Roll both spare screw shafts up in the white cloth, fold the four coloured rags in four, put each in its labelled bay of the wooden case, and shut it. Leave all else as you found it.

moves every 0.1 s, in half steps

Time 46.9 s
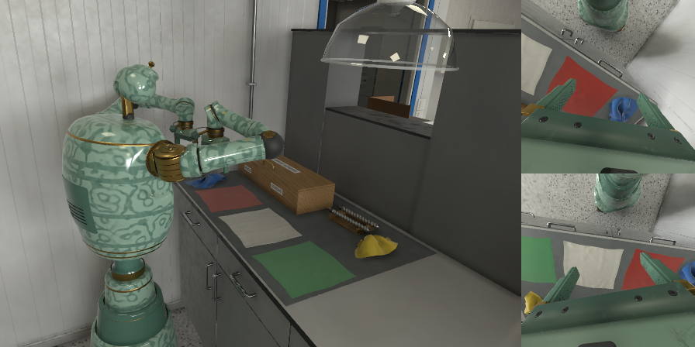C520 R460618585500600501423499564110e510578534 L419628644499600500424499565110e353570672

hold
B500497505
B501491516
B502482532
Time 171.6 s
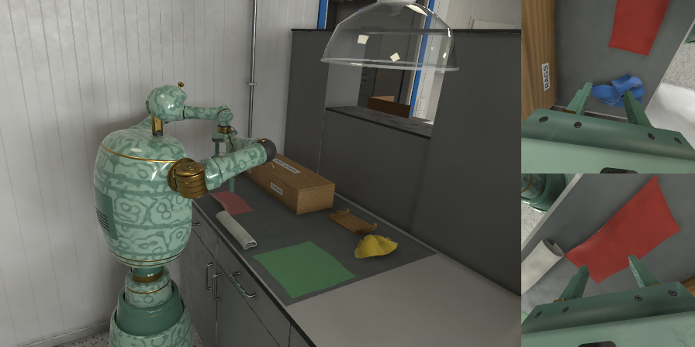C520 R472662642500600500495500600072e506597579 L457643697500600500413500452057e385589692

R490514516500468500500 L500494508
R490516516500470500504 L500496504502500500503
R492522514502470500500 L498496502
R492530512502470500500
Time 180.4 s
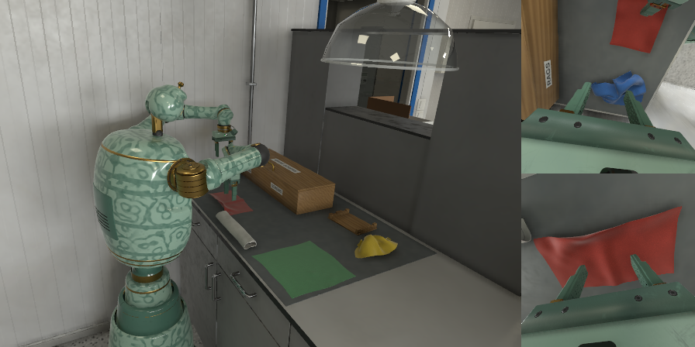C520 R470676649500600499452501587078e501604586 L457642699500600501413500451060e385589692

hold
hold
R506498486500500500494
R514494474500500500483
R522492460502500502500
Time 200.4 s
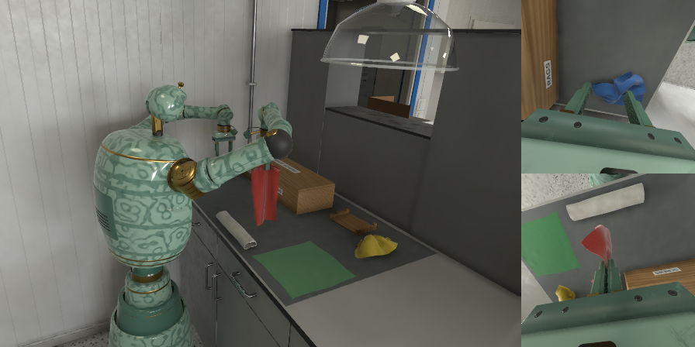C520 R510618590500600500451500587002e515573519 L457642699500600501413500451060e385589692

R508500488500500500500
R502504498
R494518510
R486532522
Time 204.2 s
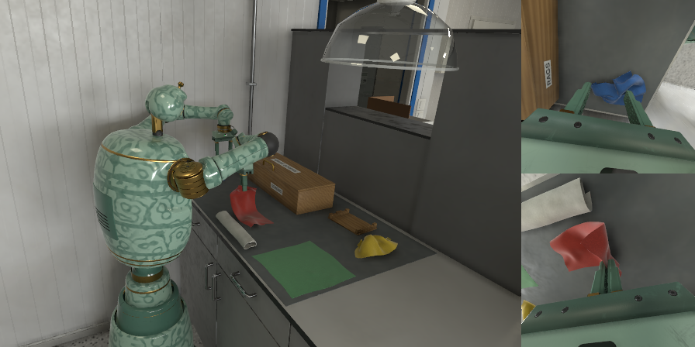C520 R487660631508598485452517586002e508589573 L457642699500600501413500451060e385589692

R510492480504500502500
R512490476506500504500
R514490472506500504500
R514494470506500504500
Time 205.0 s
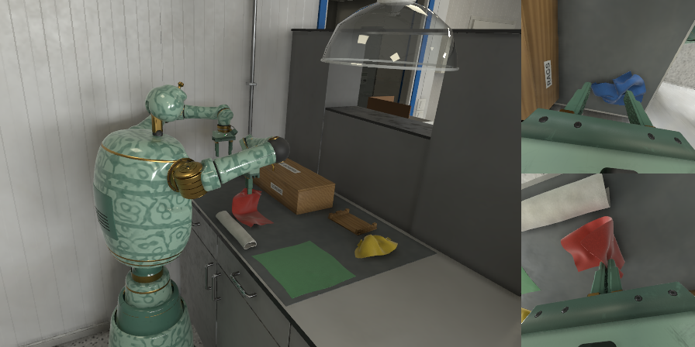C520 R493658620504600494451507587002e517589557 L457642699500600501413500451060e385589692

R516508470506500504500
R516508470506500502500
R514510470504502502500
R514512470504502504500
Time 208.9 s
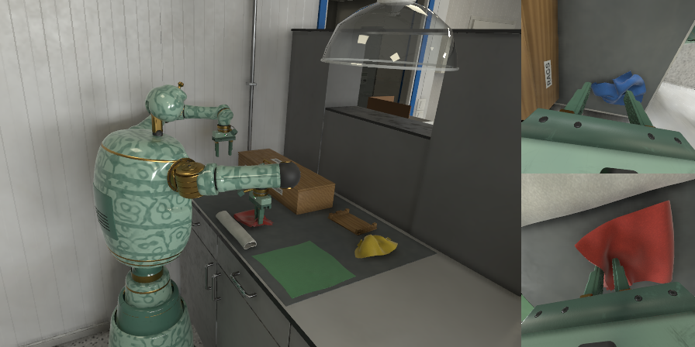C520 R506681596500600500451500587017e525602530 L457642699500600501413500451060e385589692

R504500492502500500508
R504500492
R504498492500500500500
hold
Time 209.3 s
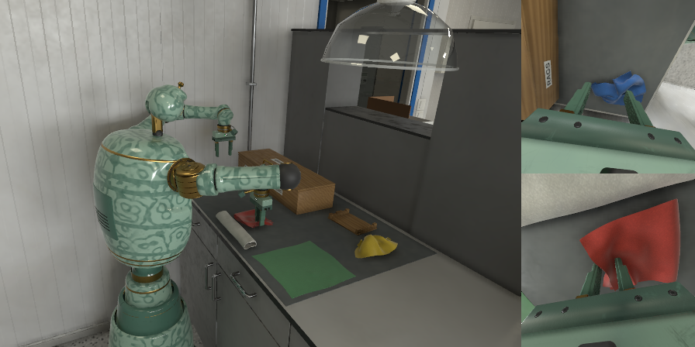C520 R507681594500600500451500587025e525603528 L457642699500600501413500451060e385589692

hold
hold
R502500492
R508500484
R512500476
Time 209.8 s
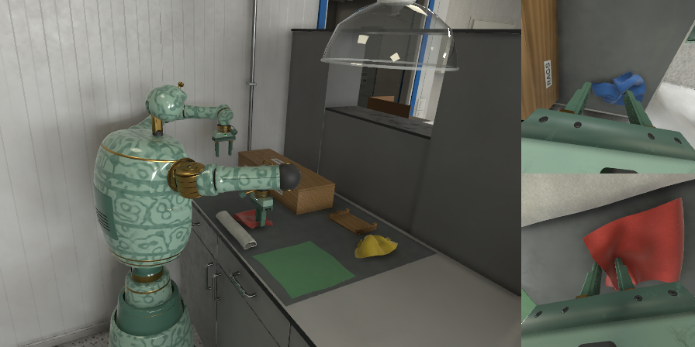C520 R507681593500600500451500587025e525603526 L457642699500600501413500451060e385589692

R514500474
R512498476
R510494478500502500503
R504486482
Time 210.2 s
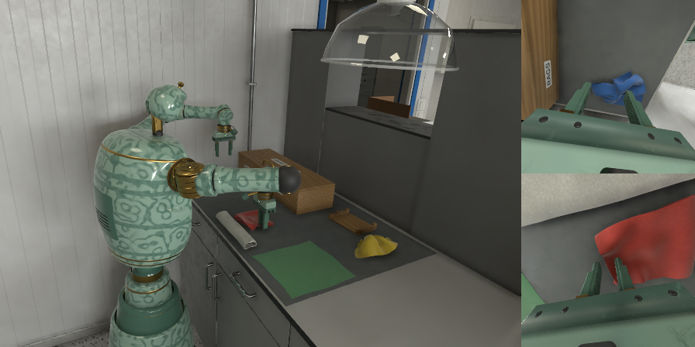C520 R510681588500600500451500587025e524602520 L457642699500600501413500451060e385589692

R502476484
R498464488
R496458488
R494458490
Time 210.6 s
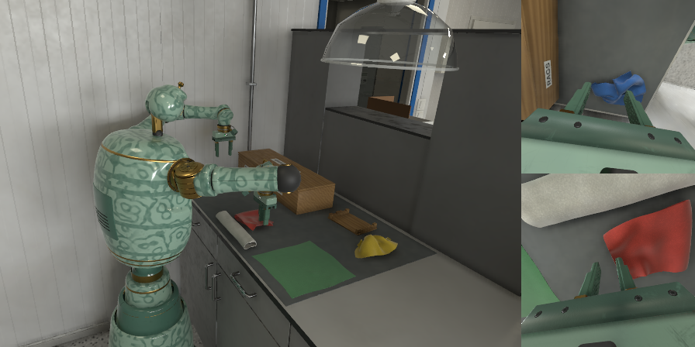C520 R510675585500600501452499588028e523599516 L457642699500600501413500451060e385589692

R494460492498500500504
R492462494
R490464494
R488466494
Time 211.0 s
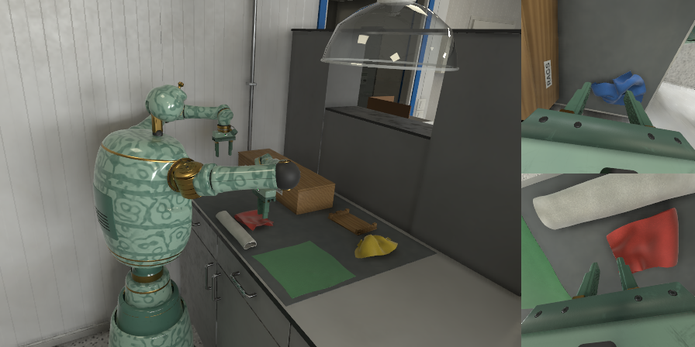C520 R509666583500600500452500588032e522596514 L457642699500600501413500451060e385589692

R488468496500500500504
R486468498
R484466498
R482466500
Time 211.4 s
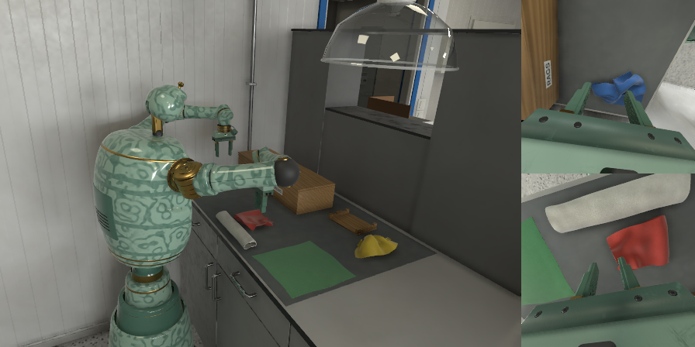C520 R506659583500600500452500588036e522593513 L457642699500600501413500451060e385589692

R482468500500500502503
R482472500
R484478500
R488484502
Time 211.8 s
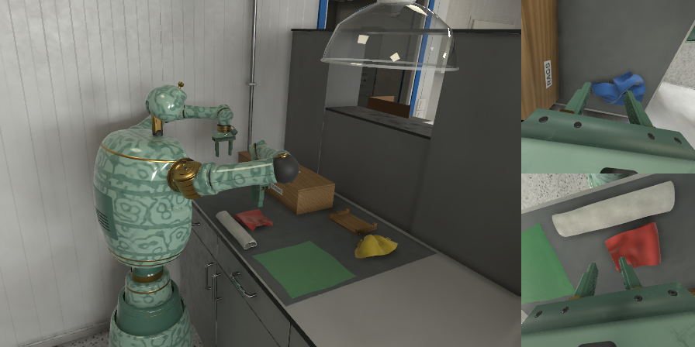C520 R502653583500600500452499588039e521591513 L457642699500600501413500451060e385589692

R492488502
hold
R498496500
hold
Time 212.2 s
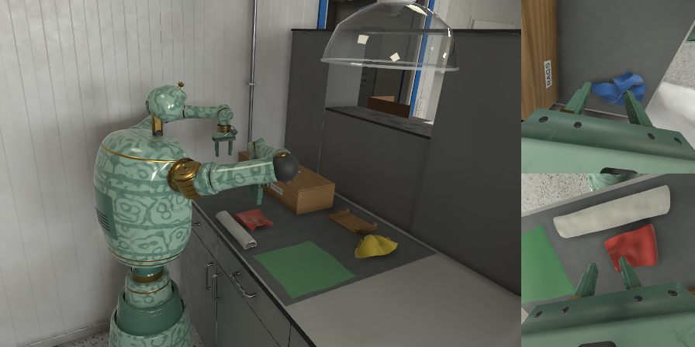C520 R501651583499600500452499588039e521590514 L457642699500600501413500451060e385589692

hold
L498502498500494500500
L496506496500488500497
L494510496500482500500
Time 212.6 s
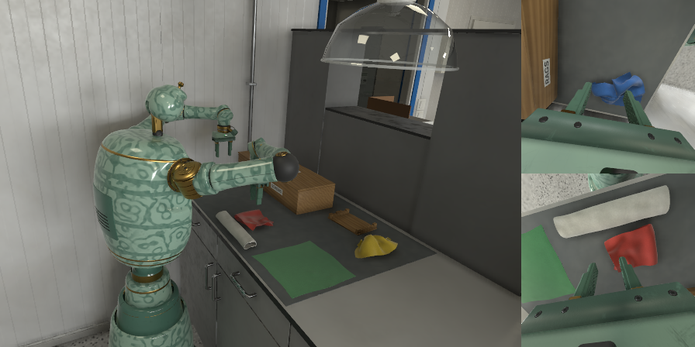C520 R501651583499600500452499588039e521590514 L457642698499600501414500449057e384589692

L492514496500476500497
L492516494500472500500
L490518494500470500500
L490520492500468500500
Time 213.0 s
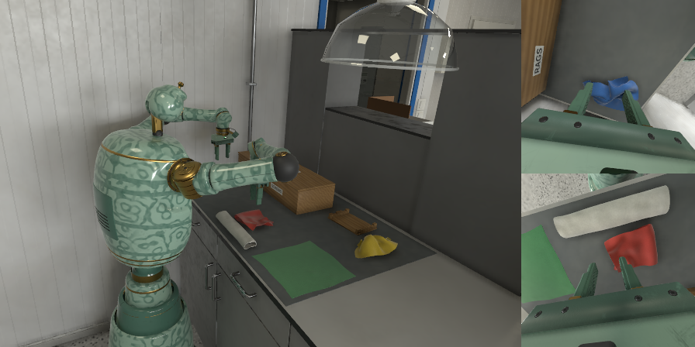C520 R501651583499600500452499588039e521590514 L455646697499600501427500432054e383591693

L490520492498468498495
L488520492498470498500
L488520494500470500497
L488520494500470500500
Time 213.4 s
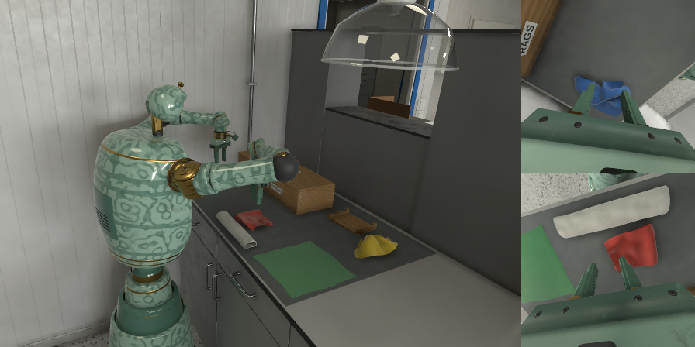C520 R501651583499600500452499588039e521590514 L453651696500600500445500417046e380595695

L488522492500470500497
L488522492500470500500
L488522492500470500500
L488522492500468500500
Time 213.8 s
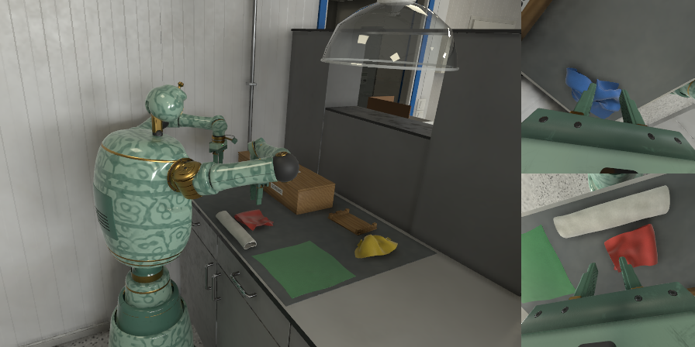C520 R501651583499600500452499588039e521590514 L450656694500600500465500406043e378598696

L488522494498468498495
L486522492498470500500
L486522492500470500497
L486524492500470500500
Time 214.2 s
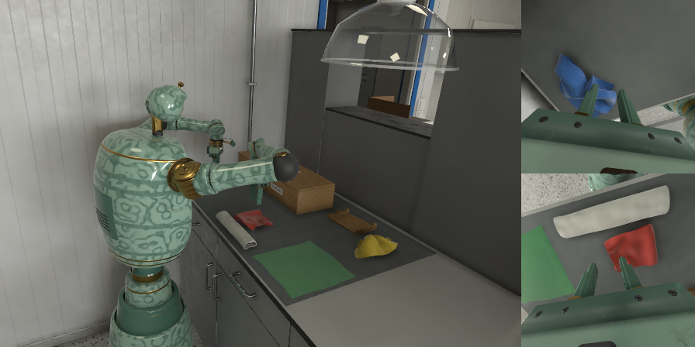C520 R501651583499600500452499588039e521590514 L448660693500600500485500401035e375602697

L484524494500470500497
L484526494500468500500
L484526494500468500497
L482526492500470500500
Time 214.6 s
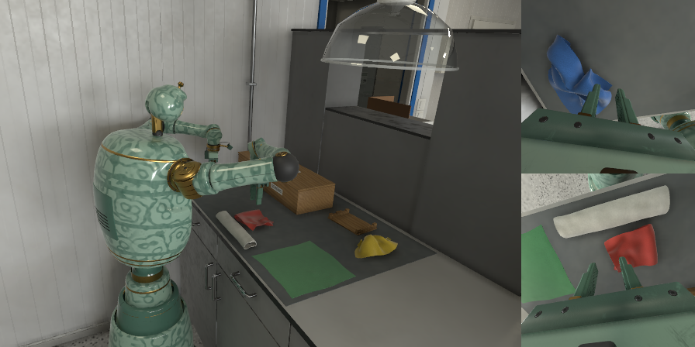C520 R501651583499600500452499588039e521590514 L444667692500600500512500401029e372605697

L482526492500472500500
L484522494500474500500
L486518496500478500497
L490514496500484500500
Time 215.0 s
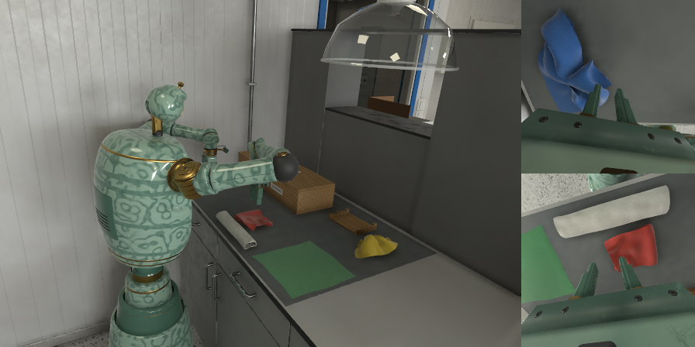C520 R501651583499600500452499588039e521590514 L441672691500600500531500405026e369609697

L494510498500488500500
L496504498
hold
hold
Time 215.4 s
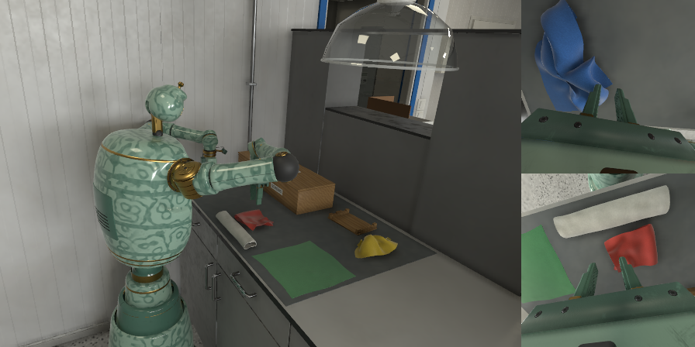C520 R501651583499600500452499588039e521590514 L440673690500600500536500407026e368610698

hold
L502504498
L504508496
L506514494
L506518492502500500500
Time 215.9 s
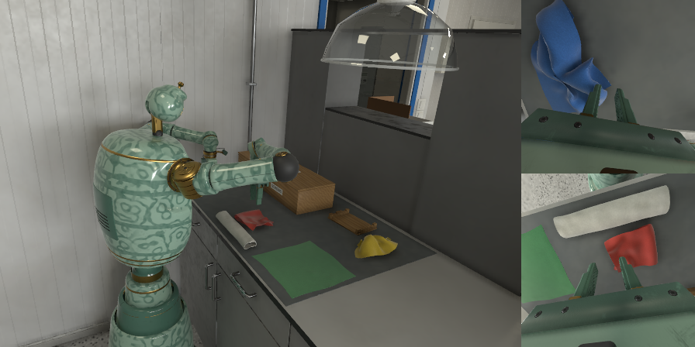C520 R501651583499600500452499588039e521590514 L441675690500600500536500407026e369611697

L506522494
L504524496502500502500
L500522500
L498518504
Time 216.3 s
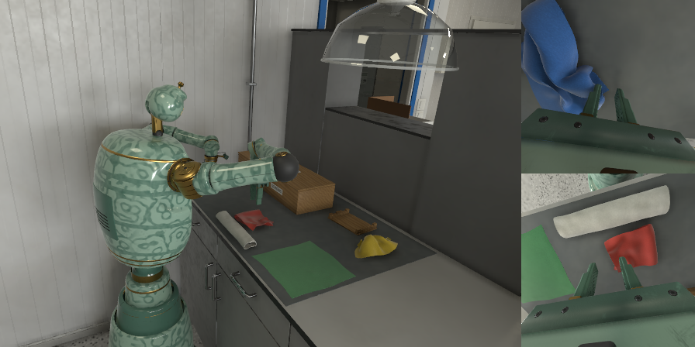C520 R501651583499600500452499588039e521590514 L442680689499600501536502407026e372613697

L498512504
L498508502
hold
hold
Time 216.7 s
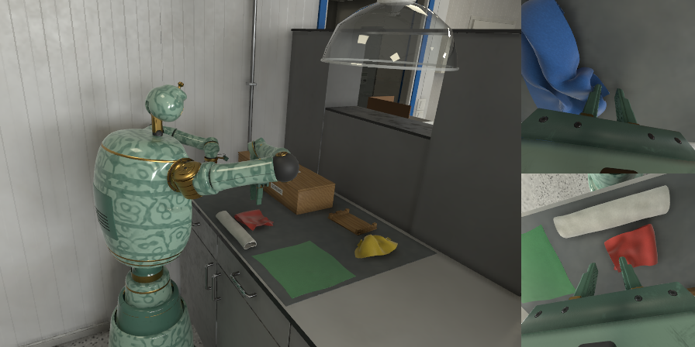C520 R501651583499600500452499588039e521590514 L441682690499600501536502407026e371614697

L498500500
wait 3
L498502502
L496504504
L496506504
L496504504502500500500
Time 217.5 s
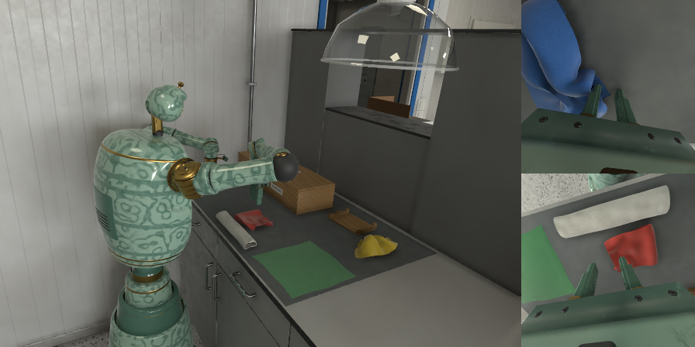C520 R501651583499600500452499588039e521590514 L441683690499600501536502407026e371614697

hold
hold
L500500500
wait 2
L498500500
L498502500
L500504500
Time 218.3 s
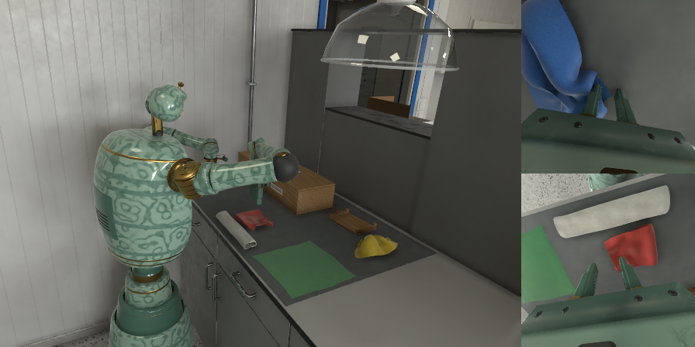C520 R501651583499600500452499588039e521590514 L441683691499600502536503407026e371614697

L500506500
hold
R500500500
hold
hold
L500504500
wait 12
L498504500500500500494
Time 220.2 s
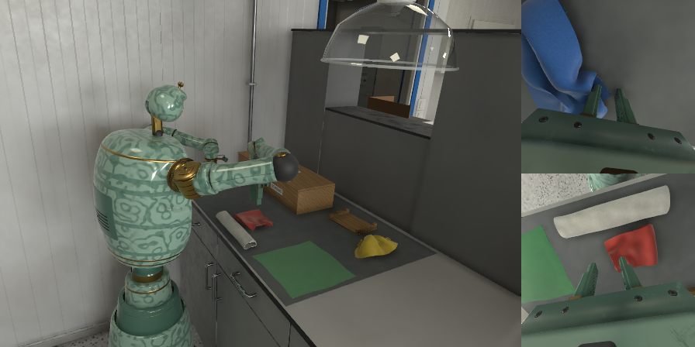C520 R501651583499600500452499588039e521590514 L441684691499600503536503407026e371614697

hold
hold
hold
hold
hold
hold
hold
hold
hold
hold
hold
hold
hold
hold
hold
hold
hold
hold
hold
hold
L500506498
hold
L500504498
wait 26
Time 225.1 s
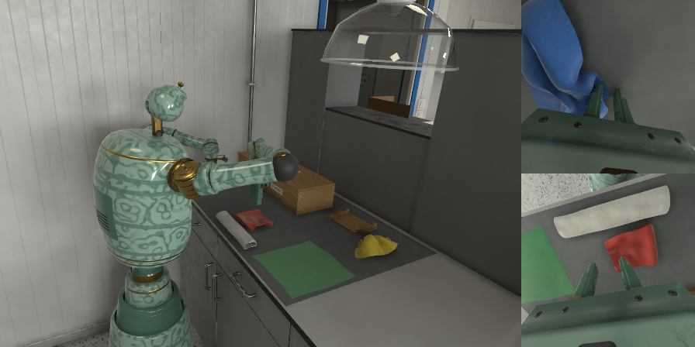C520 R501651583499600500452499588039e521590514 L441684691498600503536503407020e371614697

L500504498500500498494
hold
hold
hold
L498506498498500500495
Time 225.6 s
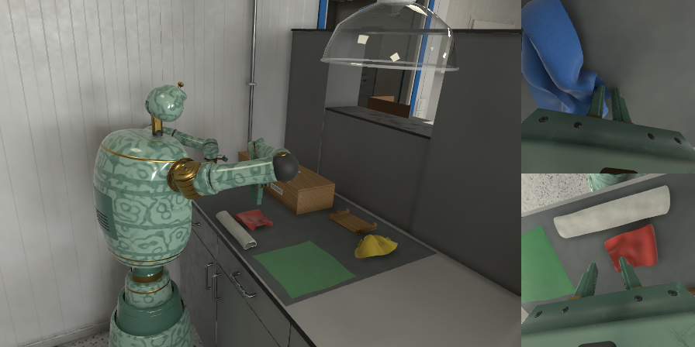C520 R501651583499600500452499588039e521590514 L441684691499600504536504407014e371614697

hold
L500504498
hold
L500504498498500500497
hold
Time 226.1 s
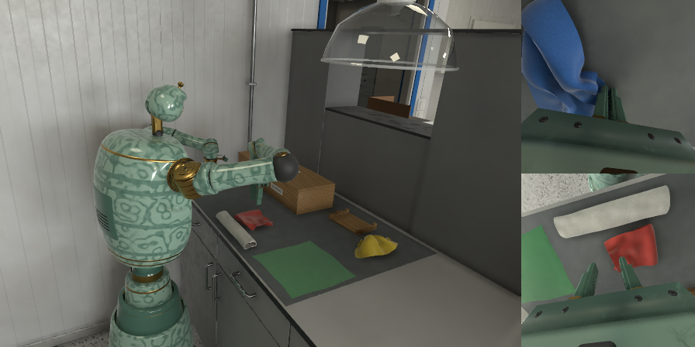C520 R501651583499600500452499588039e521590514 L441683691499600503536503407004e371614697

L500504498500500500504
hold
L498504496500500500495
L498504498
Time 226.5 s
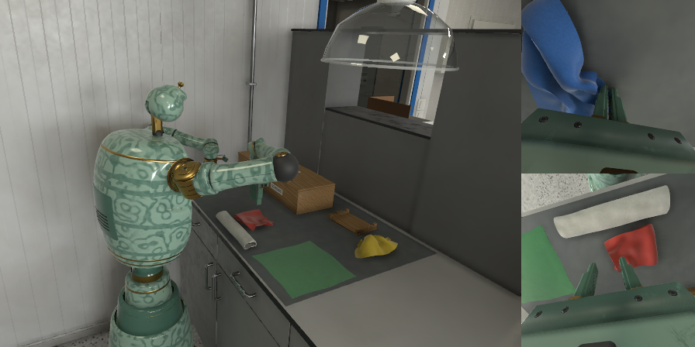C520 R501651583499600500452499588039e521590514 L441683691498600504536504407001e371614697

hold
hold
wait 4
L500490498
L502480496496502498500
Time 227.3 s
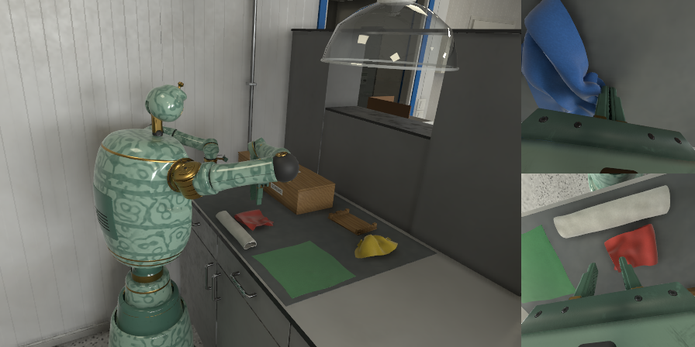C520 R501651583499600500452499588039e521590514 L441683691498600504536504407001e371614697

L504466494
L504454494498504500500
L508444492498508500500
L512444490498512498500
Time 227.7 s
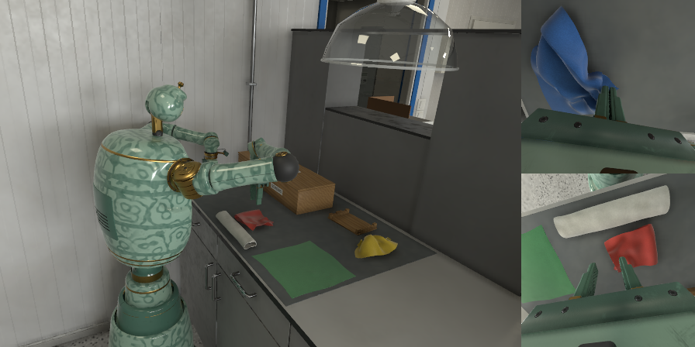C520 R501651583499600500452499588039e521590514 L442674690499600502533502405001e371610697

L514442490500514498500
L516442490502518498500
L518444490502518498500
L520444488502518498500
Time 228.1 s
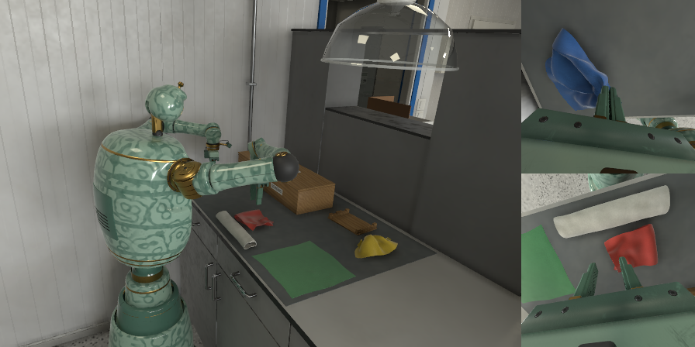C520 R501651583499600500452500588039e521590514 L446662688502600502521502402001e373604697

L522444488502520496500
L522444488502520496500
L522444486500518498500
L524444486500518498500
